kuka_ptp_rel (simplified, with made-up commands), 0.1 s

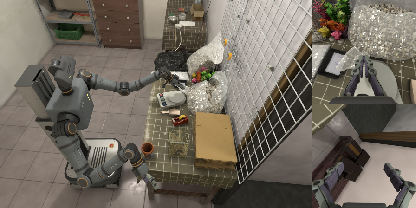R joints 20 37 115 6 -103 139, 547 -445 72, 47 -51 -72, 47 -55 69, 106. L joints 55 8 65 3 -75 3, 785 299 96, 70 9 -71, 12 -99 0, 3. Torso joints 485. Camera 569 -805 1132, 0 67 -75, 100 -1 0

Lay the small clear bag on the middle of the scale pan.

R: GRIP(106.0)
L: PTP_REL {A1 -0.44, A2 1.16, A3 1.25, A4 1.55, A5 -0.84, A6 -0.77}
L: GRIP(22.6)
